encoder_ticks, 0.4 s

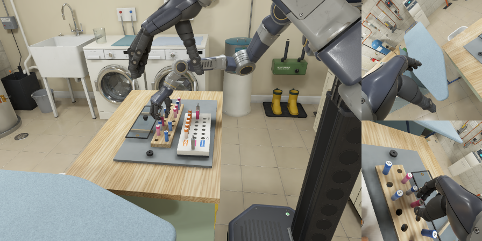R joints 37 39 -62 70 48 -56 -24, 575 -139 76, 0 0 -100, 77 63 0, 21, tips 15 28 125, 24 64 125, 6 65 125, -10 40 66, -22 39 59. L joints 81 90 -48 106 87 -96 23, 420 362 471, 0 0 -100, -100 0 0, 96, tips 15 12 123, 21 -106 124, 4 -106 125, -13 -107 122, -28 -104 102. Torso joints 684. Base. Camera 321 816 627, 15 -85 -50, -99 -15 -5
2467,2490,1340,2843,2593,1415,1771,21,15,28,125,24,64,125,6,65,125,-10,40,66,-22,39,59,2975,3074,1497,3255,3033,955,2306,96,15,12,123,21,-106,124,4,-106,125,-13,-107,122,-28,-104,102,684,0,0,2048

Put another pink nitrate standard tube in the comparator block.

2468,2490,1340,2842,2594,1415,1769,19,15,31,125,24,62,125,6,63,125,-10,40,65,-21,39,59,2975,3074,1497,3255,3033,955,2306,96,15,12,123,21,-106,124,4,-106,125,-13,-107,122,-28,-104,102,684,0,0,2048
